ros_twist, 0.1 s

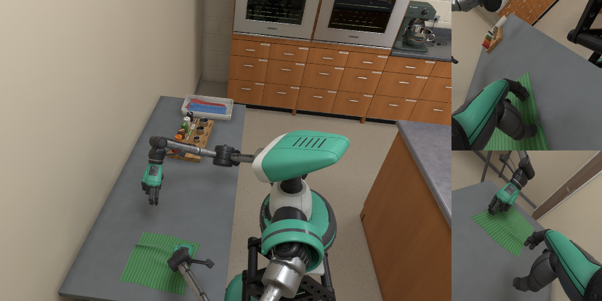R 563 -93 163, 4 1 -100, -1 100 1, 70, tips 15 4 124, 24 89 126, 6 89 125, -10 40 66, -22 39 60. L 401 120 14, 5 -2 -100, 0 100 -2, 57, tips 11 -11 124, 22 -85 125, 6 -82 125, -10 -41 65, -21 -39 59. Base. Camera 265 858 1190, 2 -78 -62, -99 -8 7

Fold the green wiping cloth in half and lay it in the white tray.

right_twist: {linear: {x: 0.000, y: 0.000, z: 0.000}, angular: {x: 0.00, y: 0.00, z: 0.00}}
right_gripper: {position: 0.070}
right_thumb: {thumb_x: 0.000, thumb_y: 0.000, thumb_z: 0.000}
right_index: {index_x: 0.000, index_y: 0.000, index_z: 0.000}
right_middle: {middle_x: 0.000, middle_y: 0.000, middle_z: 0.000}
right_ring: {ring_x: 0.000, ring_y: 0.000, ring_z: 0.000}
right_little: {little_x: 0.000, little_y: 0.000, little_z: 0.000}
left_twist: {linear: {x: -0.019, y: 0.005, z: -0.010}, angular: {x: 0.00, y: 0.00, z: 0.00}}
left_gripper: {position: 0.057}
left_thumb: {thumb_x: 0.000, thumb_y: 0.000, thumb_z: 0.000}
left_index: {index_x: 0.000, index_y: 0.000, index_z: 0.000}
left_middle: {middle_x: 0.000, middle_y: 0.000, middle_z: 0.000}
left_ring: {ring_x: 0.000, ring_y: 0.000, ring_z: 0.000}
left_little: {little_x: 0.000, little_y: 0.000, little_z: 0.000}
cmd_vel: {linear: {x: 0.000, y: 0.000}, angular: {z: 0.00}}
